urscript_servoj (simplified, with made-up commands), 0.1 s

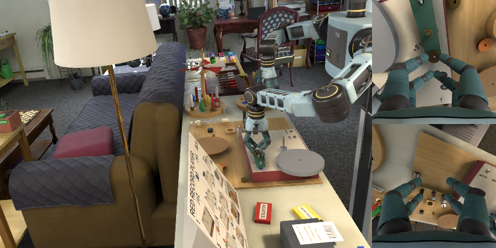R joints 62 64 -73 135 -105 92 138, 341 -199 182, 0 0 -100, -35 94 0, 45, tips 18 -30 131, 19 31 131, -19 30 131, -19 -31 131. L joints 62 42 -82 101 -112 83 46, 448 156 94, 0 0 -100, 97 -22 0, 17, tips 19 16 130, 19 -17 130, -19 -6 127, -19 6 127. Torso joints 753. Base. Camera 638 1358 772, 6 -91 -42, -100 -2 -10
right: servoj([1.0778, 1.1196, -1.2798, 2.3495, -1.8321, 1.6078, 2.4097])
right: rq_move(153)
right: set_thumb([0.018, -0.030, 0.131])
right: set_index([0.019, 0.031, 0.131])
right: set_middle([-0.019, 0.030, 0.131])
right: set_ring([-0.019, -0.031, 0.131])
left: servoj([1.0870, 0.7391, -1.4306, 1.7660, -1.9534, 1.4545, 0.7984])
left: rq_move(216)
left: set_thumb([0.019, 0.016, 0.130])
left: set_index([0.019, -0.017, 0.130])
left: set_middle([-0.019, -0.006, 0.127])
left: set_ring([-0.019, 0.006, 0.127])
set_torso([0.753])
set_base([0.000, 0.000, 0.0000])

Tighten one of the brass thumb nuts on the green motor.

right: servoj([1.0780, 1.1188, -1.2798, 2.3488, -1.8320, 1.6082, 2.4098])
right: set_index([0.019, 0.030, 0.131])
right: set_ring([-0.019, -0.030, 0.131])
left: servoj([1.0793, 0.7420, -1.4162, 1.7673, -1.9576, 1.4551, 0.8972])
left: rq_move(211)
left: set_thumb([0.019, 0.018, 0.130])
left: set_index([0.019, -0.019, 0.130])
left: set_middle([-0.019, -0.008, 0.127])
left: set_ring([-0.019, 0.008, 0.127])
set_base([0.000, 0.000, 0.0003])
